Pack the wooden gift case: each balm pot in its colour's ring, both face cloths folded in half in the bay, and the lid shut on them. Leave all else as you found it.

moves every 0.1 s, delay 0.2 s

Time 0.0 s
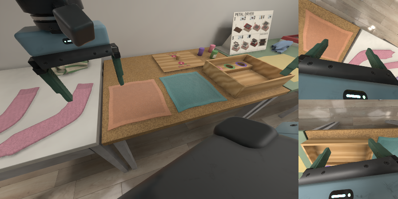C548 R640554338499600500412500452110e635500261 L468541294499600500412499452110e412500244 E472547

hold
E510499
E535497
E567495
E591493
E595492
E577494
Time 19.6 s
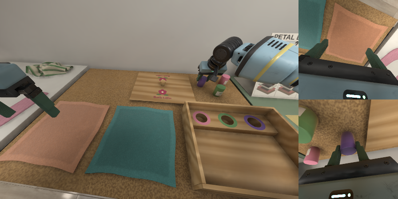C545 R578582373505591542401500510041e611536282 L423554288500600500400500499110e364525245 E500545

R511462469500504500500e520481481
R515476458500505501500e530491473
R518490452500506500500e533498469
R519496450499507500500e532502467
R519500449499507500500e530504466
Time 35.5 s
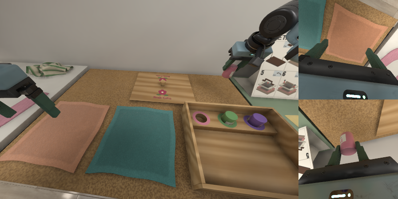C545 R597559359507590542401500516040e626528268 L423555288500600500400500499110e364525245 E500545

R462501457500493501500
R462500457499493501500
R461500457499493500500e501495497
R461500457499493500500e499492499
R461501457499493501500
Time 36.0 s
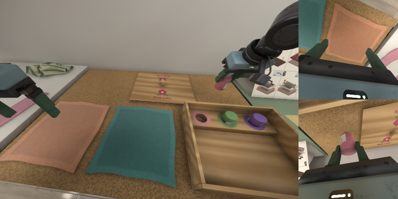C545 R577559335502590543400500503040e631528261 L423555288500600500400500499110e364525245 E500545

R464508460500494501500
R469517465500495500500
R479529477499496500500
R489535488
R496524495
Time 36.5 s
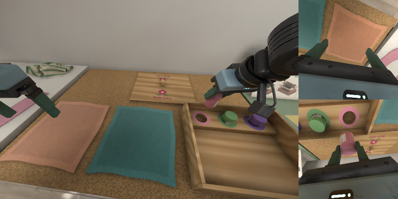C545 R556563311497590543400501491040e630526263 L423555288500600500400500499110e364525245 E500545

R499509498
R500501500
hold
hold
R501504500e502499498
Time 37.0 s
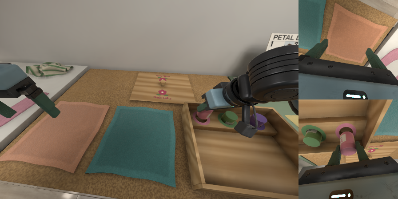C545 R553573308496591542401500489040e630530264 L423555288500600500400500499110e364525245 E500545

R501510500e502500498
R501514501
R500517500
R500518500
R500518500
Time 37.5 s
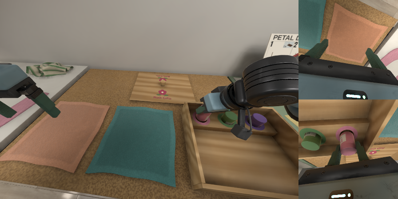C545 R554578308496591542401500489041e630531264 L423555288500600500400500499110e364525245 E500545

R500510500
R500503500
hold
hold
R500501500500499500521
hold
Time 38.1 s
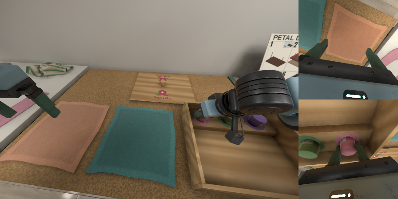C545 R554583308496591542401500489040e630534264 L423555288500600500400500499110e364525245 E500545

R500501500500500500500
hold
hold
hold
R500487500 L504502506500496500492
R500465501 L510506516500489500500
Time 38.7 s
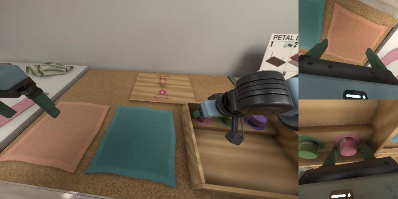C545 R554583308495591542401500489061e630534264 L423555288500600500400500499110e364525245 E500545

R495452501499498500500 L514508524500483500484
R485454501497493500500e488476508 L516509527500481500500
R476468501495488499497e481479515 L515509527500482500492
R469486502494485498500e477487521 L515509526500482500500
R465500502493483498500e475495524 L515509526501482500492
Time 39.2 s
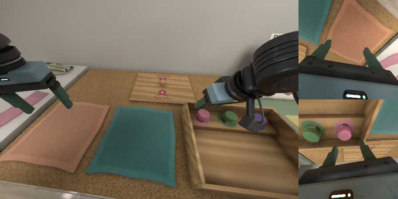C545 R551566308494591540401500484061e628526265 L428558297499600500403499477094e369523253 E500545

R465505502493483498500e473497524 L516509526501482499500
R465506501493483497495 L516509526500481499492
R465506501493483497500 L516509526500481500500
R465507501493482497500 L516510527500482500491
R466507502494482496500 L515509527501482500500e518498517
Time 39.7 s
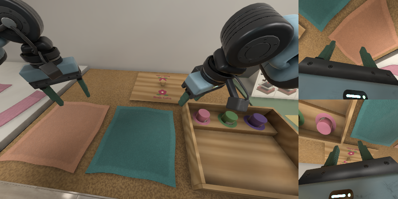C545 R533564309488596525411501455053e614522277 L437562311500600500416500446070e377522264 E500545

R467506502495483495496 L515508526501482500492e519496516
R467505501495483495500 L515508526501482500500
R466505501495483495500 L516509526500482500492
R467506502495483494500 L516510526500482500500
R467506503495483494495e457499511 L512507520501486500500
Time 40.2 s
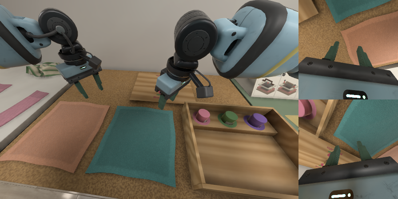C545 R515567309490599510430500428049e595523288 L445567325500600500440500420053e388521275 E500545

R467506503496482494500e457498508 L505503509
R475504501498486495500 L501500502
R488501500 L500499500500500499500
R498500500500499500500
L501500500500500500500
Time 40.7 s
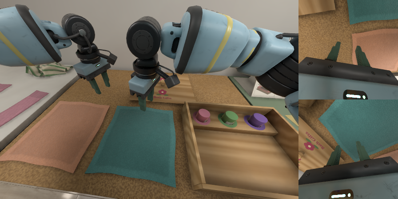C545 R498570310500600500456500410044e573523294 L450570334500600500456500410045e395521280 E500545

hold
hold
B500500501
B499504509
B498511525
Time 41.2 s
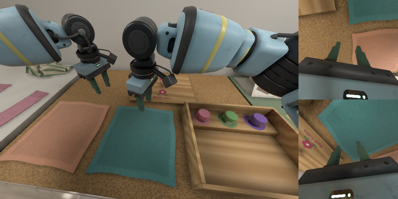C545 R497570310500600500456500410044e572523294 L450570334500600500456500410045e395521280 E500545

R498500500 B497518543
B496524556
B495528563
B494529564
B494526560
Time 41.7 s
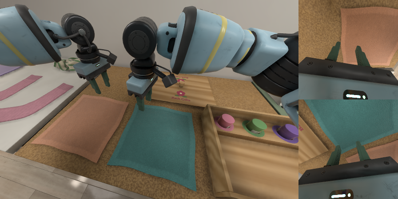C545 R497570310500600500456500410044e572523294 L449570334500600500456500410045e395521280 E500545

B496521550
B497515535
B499507517
L502500500
hold
